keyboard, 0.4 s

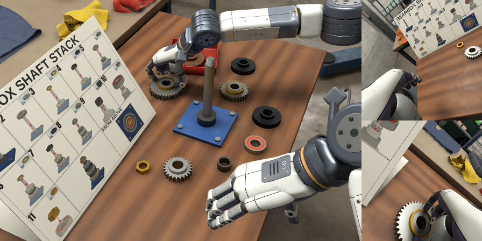R -39 678 868, 0 100 0, -90 0 43, 31, tips 15 15 112, 16 79 113, 6 45 63, -10 43 56, -22 42 51. L 112 506 335, 0 100 0, 99 0 -16, 96, tips 15 12 123, 21 -106 124, 4 -106 125, -13 -107 122, -28 -104 102. Base. Camera 1435, 0 69 73, 100 0 0

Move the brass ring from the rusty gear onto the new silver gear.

R> f1 thumb 0 -7 3 index 0 8 3
